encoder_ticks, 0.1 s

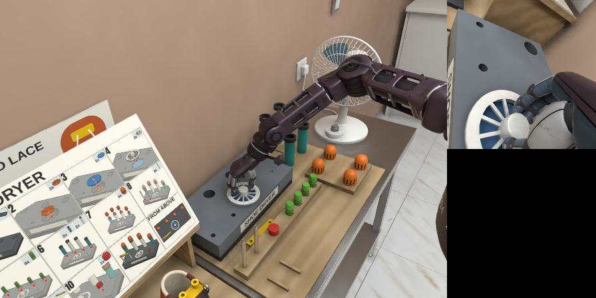R joints 90 51 -123 84 96 -22 -1, 562 -232 97, -2 1 -100, 85 52 -1, 22, tips 12 22 104, 21 57 105, 5 57 105, -8 35 48, -18 35 43. Torso joints 715. Base. Camera 322 513 794, 30 -77 -57, -95 -31 -8
3077,2626,654,3001,3141,1802,2040,22,12,22,104,21,57,105,5,57,105,-8,35,48,-18,35,43,715,0,0,2048

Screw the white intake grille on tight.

3117,2613,597,3054,2840,1794,2479,7,15,43,97,19,47,102,5,48,101,-9,36,47,-18,35,43,715,0,0,2048
